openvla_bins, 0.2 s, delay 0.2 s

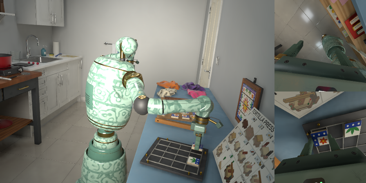R 299 263 1083, -7 96 27, -38 22 -90, 49. L -72 -127 1972, -7 96 27, 44 27 -86, 110. Base. Camera 569, 7 -96 -26

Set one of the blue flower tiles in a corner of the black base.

128 134 130 128 128 128 91 128 128 128 128 128 128 255 128 128 128
